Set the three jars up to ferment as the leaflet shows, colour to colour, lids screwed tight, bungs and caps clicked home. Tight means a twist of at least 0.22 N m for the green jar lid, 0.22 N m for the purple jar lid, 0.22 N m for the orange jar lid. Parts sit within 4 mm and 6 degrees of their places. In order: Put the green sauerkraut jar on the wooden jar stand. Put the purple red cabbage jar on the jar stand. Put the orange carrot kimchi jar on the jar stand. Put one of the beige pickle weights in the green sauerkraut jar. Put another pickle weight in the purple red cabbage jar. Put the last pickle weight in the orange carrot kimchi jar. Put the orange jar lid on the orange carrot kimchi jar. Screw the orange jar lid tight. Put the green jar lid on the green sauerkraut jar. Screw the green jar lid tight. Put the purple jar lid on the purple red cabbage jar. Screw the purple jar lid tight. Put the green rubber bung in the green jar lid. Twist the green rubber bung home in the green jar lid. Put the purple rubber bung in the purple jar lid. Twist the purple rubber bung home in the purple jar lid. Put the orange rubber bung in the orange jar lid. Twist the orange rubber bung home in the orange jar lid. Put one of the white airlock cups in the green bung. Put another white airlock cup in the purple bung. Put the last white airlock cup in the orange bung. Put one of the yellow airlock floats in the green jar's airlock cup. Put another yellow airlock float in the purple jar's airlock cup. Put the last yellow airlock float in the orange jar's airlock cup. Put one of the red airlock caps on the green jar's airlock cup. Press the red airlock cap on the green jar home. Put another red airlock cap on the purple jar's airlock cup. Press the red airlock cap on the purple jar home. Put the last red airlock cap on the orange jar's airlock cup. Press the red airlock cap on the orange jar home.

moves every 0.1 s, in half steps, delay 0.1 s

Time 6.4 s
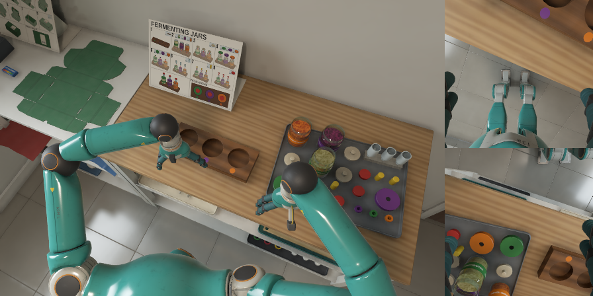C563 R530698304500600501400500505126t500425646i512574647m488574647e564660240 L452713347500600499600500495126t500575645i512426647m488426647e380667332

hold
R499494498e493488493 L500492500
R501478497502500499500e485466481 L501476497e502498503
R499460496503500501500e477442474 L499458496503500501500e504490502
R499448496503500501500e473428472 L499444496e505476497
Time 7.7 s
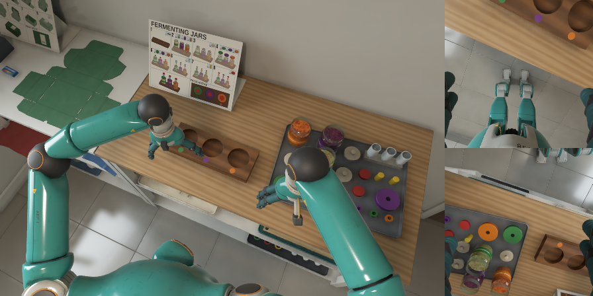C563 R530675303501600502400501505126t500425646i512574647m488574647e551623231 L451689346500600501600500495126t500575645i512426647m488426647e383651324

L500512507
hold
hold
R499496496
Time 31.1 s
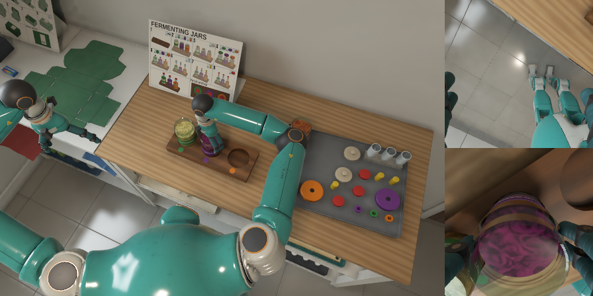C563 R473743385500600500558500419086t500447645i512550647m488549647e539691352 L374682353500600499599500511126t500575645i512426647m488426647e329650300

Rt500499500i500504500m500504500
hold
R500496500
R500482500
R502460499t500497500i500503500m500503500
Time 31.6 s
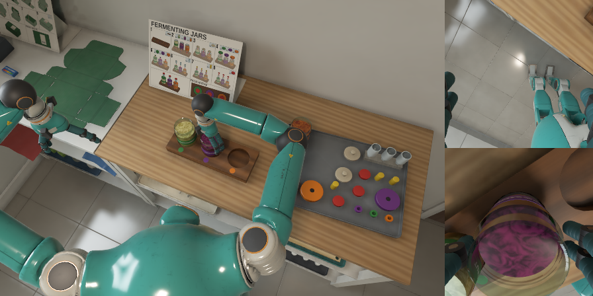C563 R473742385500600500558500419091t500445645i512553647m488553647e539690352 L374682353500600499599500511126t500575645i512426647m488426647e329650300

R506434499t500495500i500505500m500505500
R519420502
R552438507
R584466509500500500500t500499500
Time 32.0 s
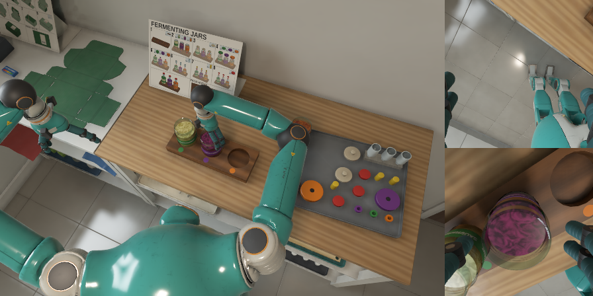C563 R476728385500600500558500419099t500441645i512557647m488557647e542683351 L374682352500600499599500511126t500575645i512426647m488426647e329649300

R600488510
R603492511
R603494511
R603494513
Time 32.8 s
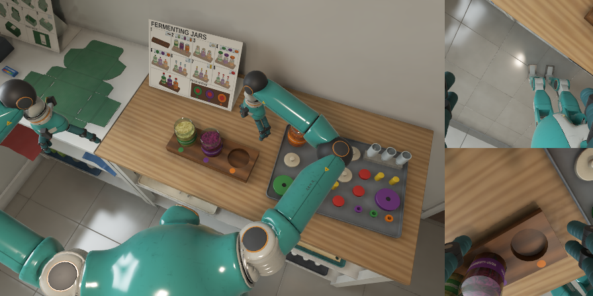C563 R519724390500600500558500419100t500441645i512558647m488558647e568679333 L374682353500600499599500511126t500575645i512426647m488426647e329650300

R603494513
R603496513
R603494513500500500500
R601496512
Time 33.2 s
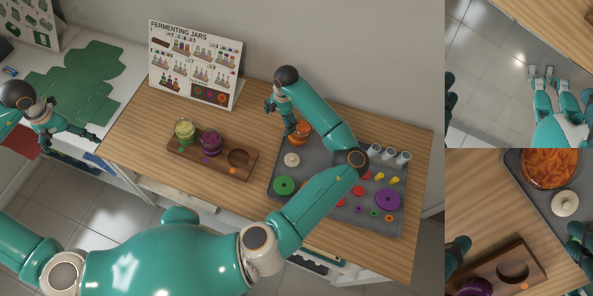C563 R542723392500600500558500419100t500441645i512558647m488558647e574677326 L374682353500600499599500511126t500575645i512426647m488426647e329650300

R587506510
R570520507
R542528505
R516526501
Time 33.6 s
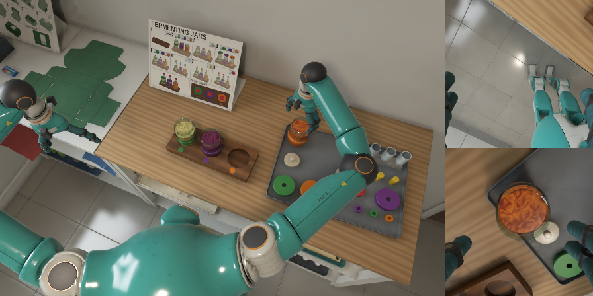C563 R559725394500600500558500419100t500441645i512558647m488558647e577677322 L374682353500600499599500511126t500575645i512426647m488426647e329650300

R503516501
R500506500
hold
hold
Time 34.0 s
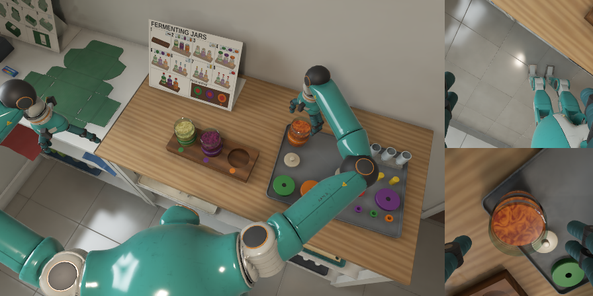C563 R560728394500600500558500419100t500441645i512558647m488558647e577678322 L374682352500600499599500511126t500575645i512426647m488426647e329650300

R500514500t500505500i500497500m500496500
R500530500i500496500
R500544500t500503500i500501500m500501500
R500550500t500509501i500494501m500494501
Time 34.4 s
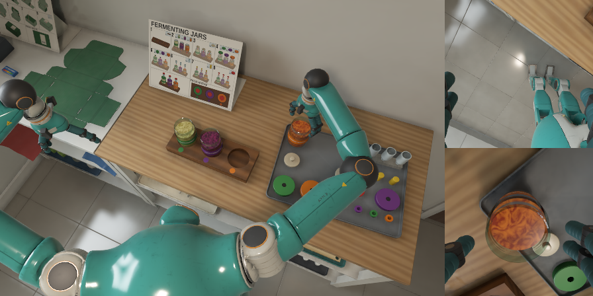C563 R560733394500600500558500419094t500445645i512556647m488555647e577680322 L374682353500600499599500511126t500575645i512426647m488426647e329650300

R500550500t500501500i500498500m500498500
R500542500t500509501i500490501m500490501
R500530500t500497499i500500499m500501499
R500520500t500508500i500494500m500494500
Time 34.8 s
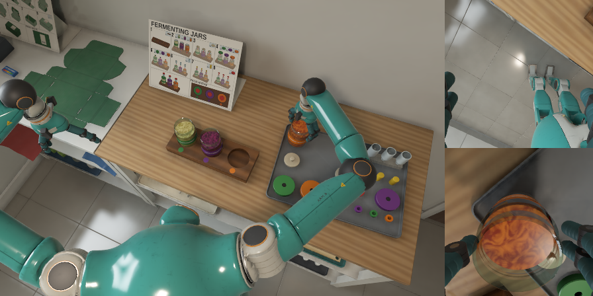C563 R560743394500600500558500419083t500450646i512550647m488550647e577683322 L374682353500600499599500511126t500575645i512426647m488426647e329650300

Rt500495499i500504499m500504499
R500504500t500496500
Rt500494500
Rt500499500i500492500m500493500
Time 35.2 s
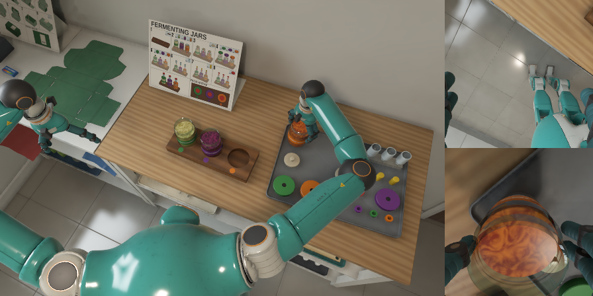C563 R560744394500600500558500419090t500446646i512553647m488553647e578684322 L374682353500600499599500511126t500575645i512426647m488426647e329650300

Rt500506500i500497500m500497500
Rt500519499i500488500m500488500
Rt500505500i500496500m500495500
Rt500497500i500495500m500495500
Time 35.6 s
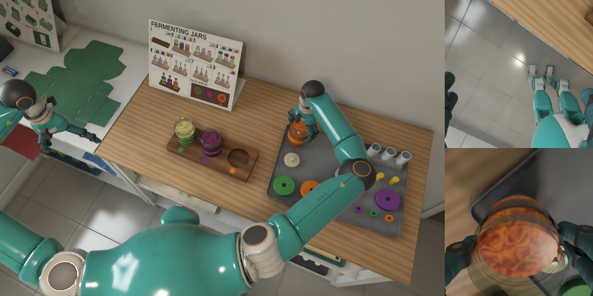C563 R560744394500600500558500419078t500452646i512547647m488547647e577684322 L374682353500600499599500511126t500575645i512426647m488426647e329650300

Rt500510500i500490500m500490500
Rt500527497i500480498m500480498
Rt500540491i500472495m500472495
Ri500472495m500472495
Rt500541490i500468494m500468494
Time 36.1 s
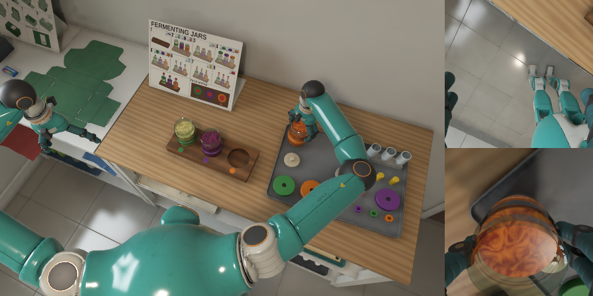C563 R560744394500600500558500419075t500453645i512545647m488545647e578684322 L374682353500600499599500511126t500575645i512426647m488426647e329650300

Rt500540490
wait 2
R500480500
R495460498501500502500
R468446489
R438444476
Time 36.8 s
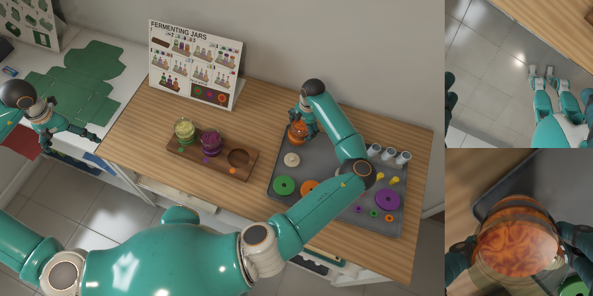C563 R559739394500600500558500419075t500453645i512545647m488545647e578681321 L374682353500600499599500511126t500575645i512426647m488426647e329649300

R415458469e497480504
R404474466e494488510
R399486464e490498516
R400484465e483500521
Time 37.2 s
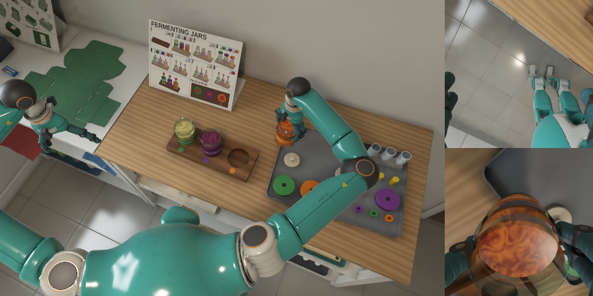C563 R541733387500600500558500419075t500453645i512545647m488545647e577679323 L374682353500600499599500511126t500575645i512426647m488426647e329650300

R401486463e480502527
R401486463498498501500e473504532
R399490464e468508540
R402482466500498500500
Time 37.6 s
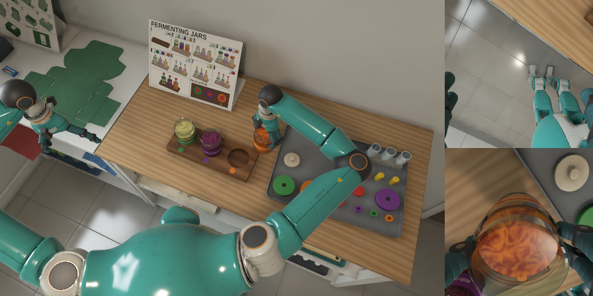C563 R519731380500600500559500419074t500453645i512545647m488545647e571680329 L374682353500600499599500511126t500575645i512426647m488426647e329650300

R411488467
R425490473
R449502482
R473514490
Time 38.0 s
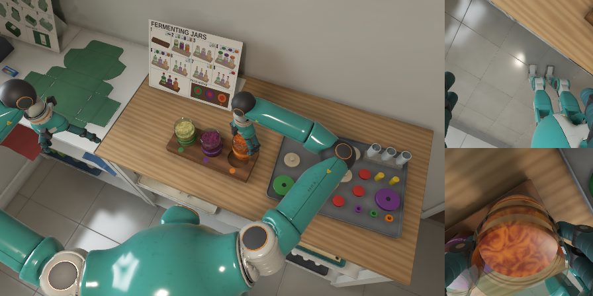C563 R501729374500600500559500419075t500453645i512545647m488545647e564682337 L374682353500600499599500511126t500575645i512426647m488426647e329650300

R492512497
hold
hold
hold
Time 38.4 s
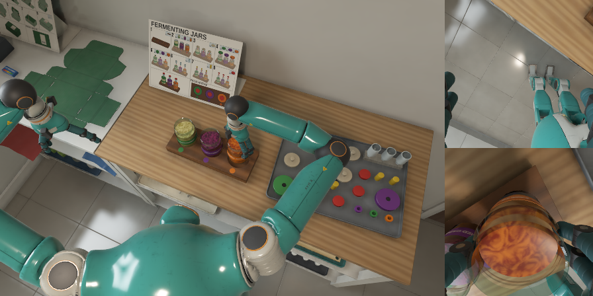C563 R499731373500600500559500419075t500453645i512545647m488545647e564683337 L374682353500600499599500511126t500575645i512426647m488426647e329650300

R499506498
R498518496
R498528496
R497528499
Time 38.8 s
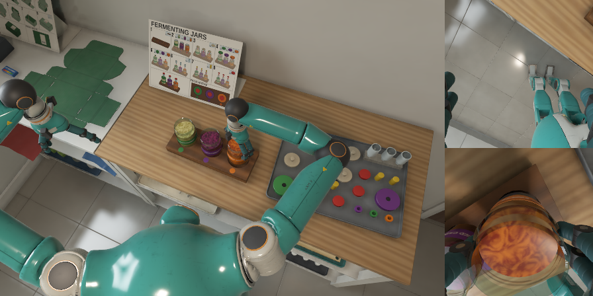C563 R499735373500600500559500419074t500453645i512545647m488545647e564685337 L374682353500600499599500511126t500575645i512426647m488426647e329650300

R497526499
R499524498
R500518500
R500512500
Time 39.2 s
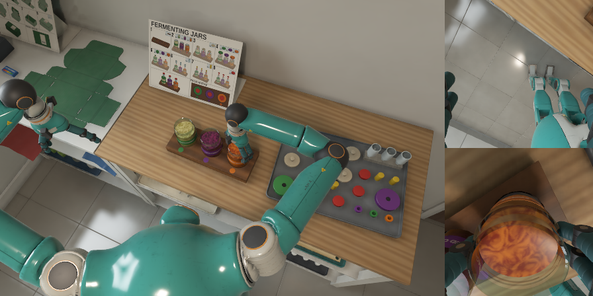C563 R499741373500600500559500419074t500453645i512545647m488545647e564688337 L374682353500600499599500511126t500575645i512426647m488426647e329650300

R500504500
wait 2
R500500500t500521498i500483499m500483499
Rt500501500i500500501m500500501
Rt500498500i500501500m500501500
Rt500497500i500502500m500502500
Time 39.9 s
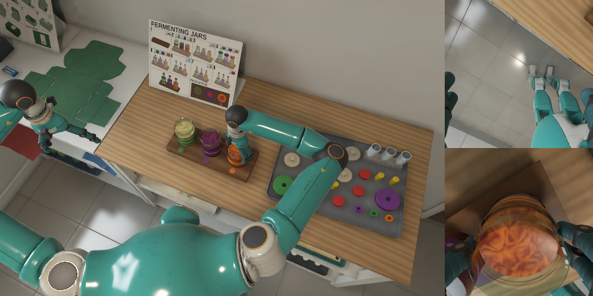C563 R499742373500600500559500419079t500451645i512547647m488547647e564688337 L374682353500600499599500511126t500575645i512426647m488426647e329650300

Rt500497500i500503500m500503500
Rt500494500i500507500m500507500
hold
Rt500497500
hold
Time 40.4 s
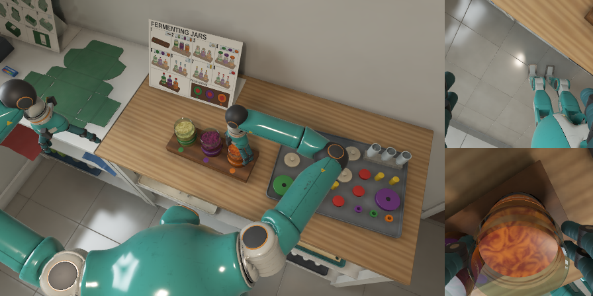C563 R499742373500600500559500419091t500445646i512553647m488553647e564688337 L374682353500600499599500511126t500575645i512426647m488426647e329650300

hold
R500490500
R500474500502500499500
R502448499
R504424498
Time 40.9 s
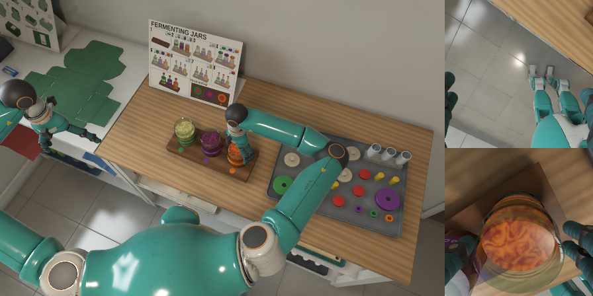C563 R499737373500600501559500419091t500445646i512554647m488554647e564685337 L374682353500600499599500511126t500575645i512426647m488426647e329650300

R522420499t500511500i500493500m500493500
R552436498t500515500i500489500m500489500
R579468498t500513500m500489500
R594502498t500506500i500489500m500489500
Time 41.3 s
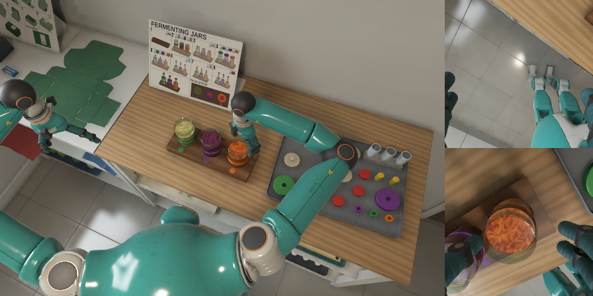C563 R509724372500600501559501419070t500458646i512545647m488545647e570678331 L374682353500600499599500511126t500575645i512426647m488426647e329650300

R598524496498498501500i500489500m500489500
R598530496t500502500i500488500m500488500
R596530497t500507500i500488500m500488500
R598530496t500511500i500487500m500487500
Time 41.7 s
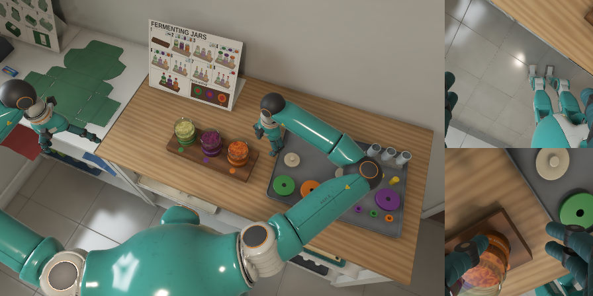C563 R530729371500600500560500420055t500461646i512533647m488532647e580676317 L374682353500600499599500511126t500575645i512426647m488426647e329650300

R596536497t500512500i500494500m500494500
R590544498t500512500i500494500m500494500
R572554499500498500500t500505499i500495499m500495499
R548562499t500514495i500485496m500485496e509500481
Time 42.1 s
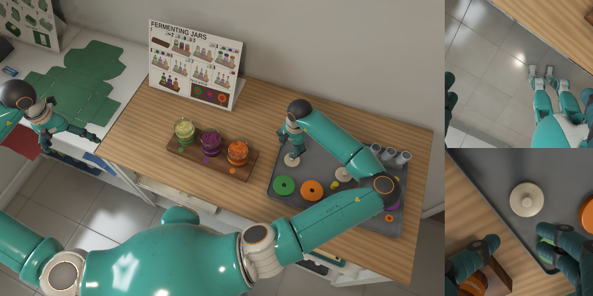C563 R549739371500600500561500420033t500474646i512524647m488524647e585673306 L374682352500600499599500511126t500575645i512426647m488426647e329650300

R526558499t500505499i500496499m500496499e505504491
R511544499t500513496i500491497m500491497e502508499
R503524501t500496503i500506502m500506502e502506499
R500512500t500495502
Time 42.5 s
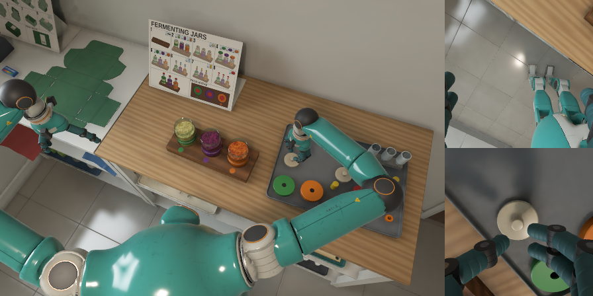C563 R552748371500600500561500421015t500484643i512516645m488516645e586675306 L374682353500600499599500511126t500575645i512426647m488426647e329650300

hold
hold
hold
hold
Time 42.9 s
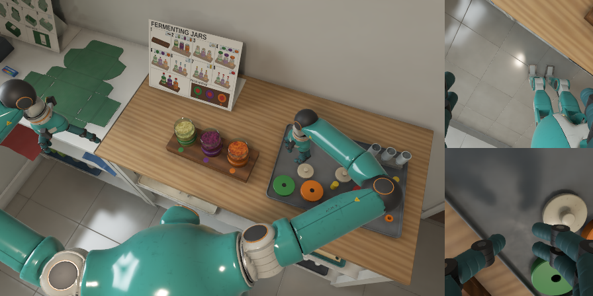C563 R552749371500600500561500421028t500477645i512522647m488522647e586675306 L374682352500600499599500511126t500575645i512426647m488426647e329650300

R514500487500498500500
R528500471500494500500
R543500455500490500500
R549500450500490500500
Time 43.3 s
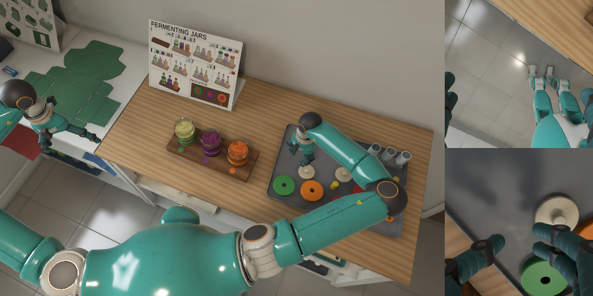C563 R558749365500600500564500423028t500477645i512522647m488522647e587670300 L374682353500600499599500511126t500575645i512426647m488426647e329650300

R542498458500492500500
R528498471500494500500
R514500487
hold
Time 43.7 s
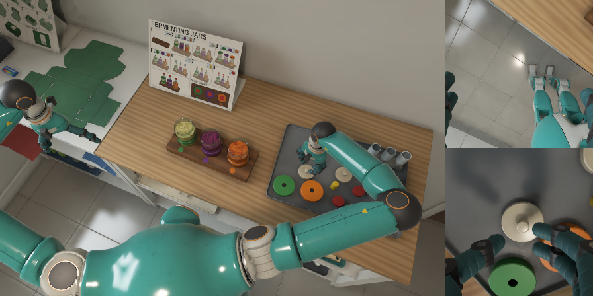C563 R564748359500600501568500426028t500477645i512522647m488522647e587664293 L374682352500600499599500511126t500575645i512426647m488426647e329650300

hold
hold
R502512499i500499500m500499500
R504526498t500504499i500496499m500496499
R504536498t500502500i500498500m500499500
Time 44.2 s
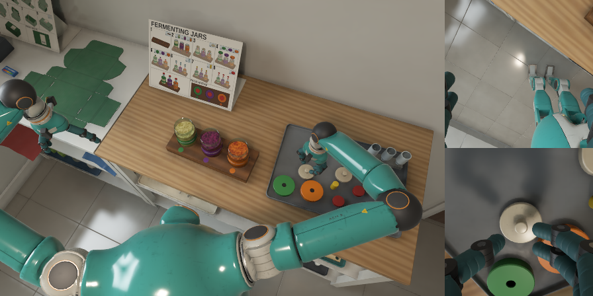C563 R565750358500600500568500426028t500477645i512522647m488522647e587665293 L374682352500600499599500511126t500575645i512426647m488426647e329650300

R502536499t500506499i500495499m500495499
R499530498t500500501i500501500m500501500
R500522500i500501500
hold
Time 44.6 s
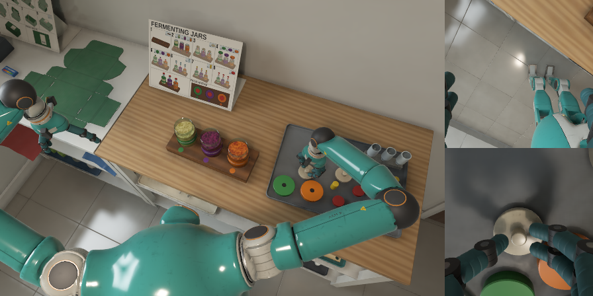C563 R565757358500600500567500426022t500480645i512519646m488519646e588667295 L374682353500600499599500511126t500575645i512426647m488426647e329650300

R500504500
Rt500499500
Rt500505500i500496500m500496500
hold
Rt500505500i500495500m500496500
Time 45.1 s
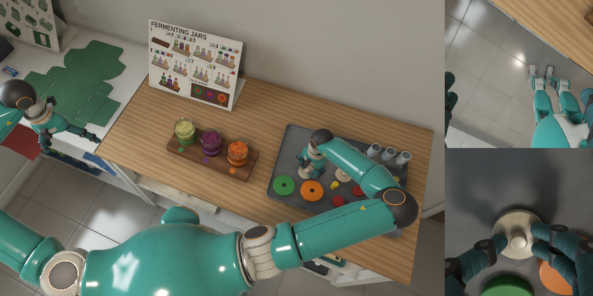C563 R565758358500600501568500426021t500481646i512519646m488519646e588668295 L374682352500600499599500511126t500575645i512426647m488426647e329650300

Rt500505500i500495500m500495500
Ri500495500
Rt500501500m500495500
Rt500504498i500499499m500499499
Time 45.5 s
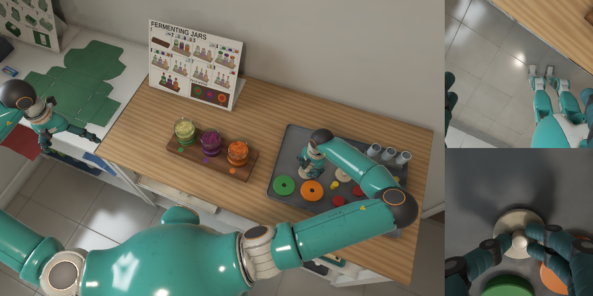C563 R565758358500600501568500426012t500485646i512513646m488514646e588668295 L374682353500600499599500511126t500575645i512426647m488426647e329650300

Rt500511495i500494497m500494497
Rt500517492i500490495m500490495
Rt500520490i500486494m500485493
Rt500522488i500484493m500482492
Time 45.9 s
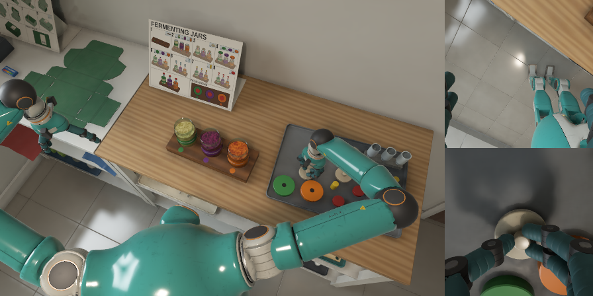C563 R565758358500600500568500426006t500489644i512510645m488513646e588668295 L374682353500600499599500511126t500575645i512426647m488426647e329650300

Rm500481491
Rt500522488m500480491
Rt500521489
hold
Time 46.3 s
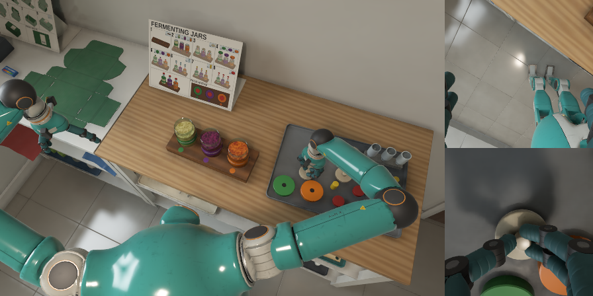C563 R565758358500600500568500426005t500489644i512509644m488513645e588668295 L374682353500600499599500511126t500575645i512426647m488426647e329650300

R498488501
R498468501498500501500t500520490i500487494m500481492
R491442509
R477420522
R456422538500498500500
